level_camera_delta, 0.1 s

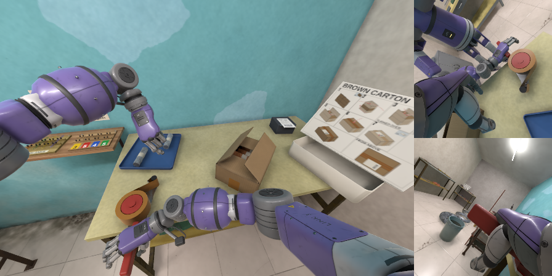R -259 569 121, -46 86 -24, -76 -52 -39, 68, tips 15 5 124, 21 88 125, 4 88 125, -13 89 122. L -172 313 386, 23 90 38, -36 -29 89, 43, tips 16 -7 125, 15 -87 125, 6 -43 74, -10 -40 66. Base. Camera 546, 0 60 80, 100 0 0

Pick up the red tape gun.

R500501500500500500496t500500500i500495500m500494500r500495500 L500500500t500500500i500500500m500500500r500500500 B500500500
